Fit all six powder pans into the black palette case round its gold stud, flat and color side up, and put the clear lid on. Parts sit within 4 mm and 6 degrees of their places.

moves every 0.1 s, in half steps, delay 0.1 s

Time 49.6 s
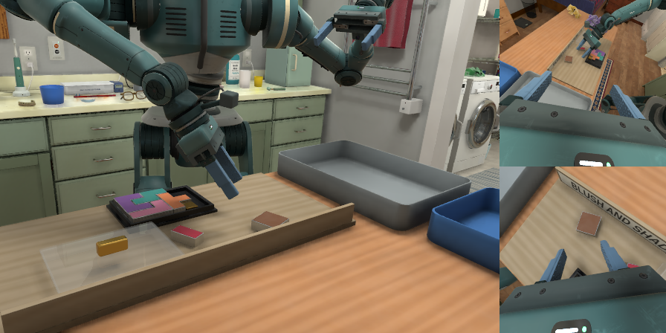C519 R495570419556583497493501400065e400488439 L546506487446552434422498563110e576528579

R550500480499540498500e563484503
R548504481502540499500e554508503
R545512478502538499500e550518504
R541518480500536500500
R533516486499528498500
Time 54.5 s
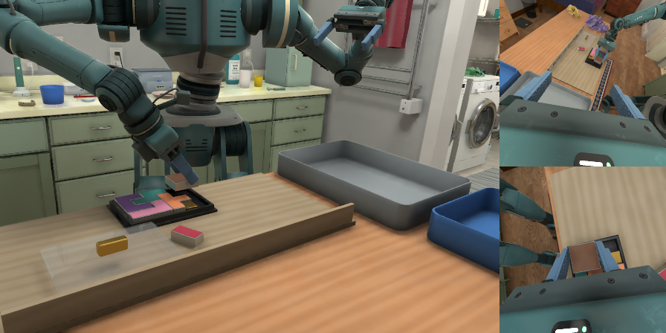C519 R468574441546582534560499420049e376499445 L546506488446552434422498563110e575528579

hold
hold
R501504497501500502500
R501508497
R500512500e507500497
R500514500
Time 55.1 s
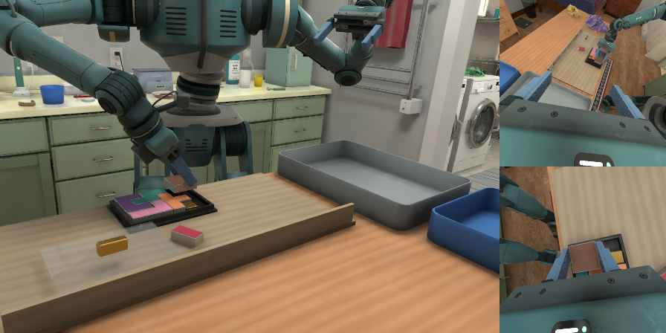C519 R467575441545582535561500421049e377500445 L546506488446552434422498563110e575528579

R499514498
R500516500
R500516500
R500514500
R500508500
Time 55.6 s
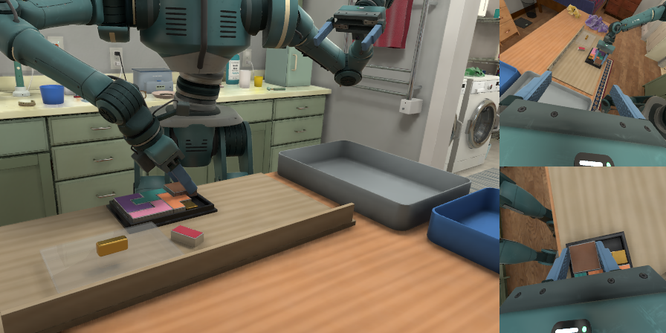C519 R467579441545582535561500420049e378501445 L546506487446552434422498563110e576528579

R500504500
hold
hold
hold
R500500500501500502510
